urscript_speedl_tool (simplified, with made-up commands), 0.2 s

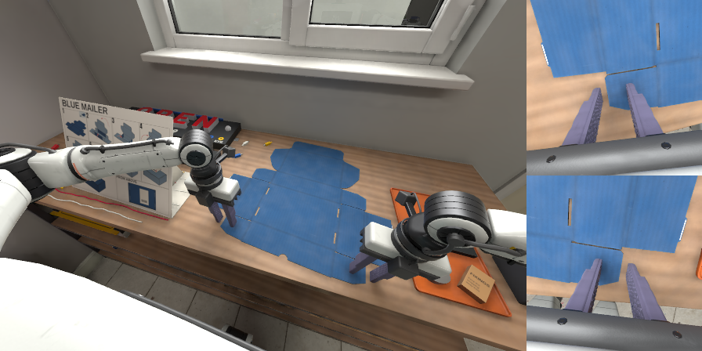R 246 481 146, -8 100 3, 92 9 -38, 38. L -112 481 290, 9 100 -3, 92 -9 -37, 37. Base. Camera 1276, 0 71 70, 100 0 0

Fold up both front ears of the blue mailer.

right: speedl(in_tool([0.000, -0.031, -0.016, 0.00, 0.00, 0.00]), a=5)
right: rq_move(181)
left: speedl(in_tool([0.002, 0.034, -0.011, 0.00, 0.00, 0.00]), a=5)
left: rq_move(181)
set_base([0.000, 0.000, 0.00])
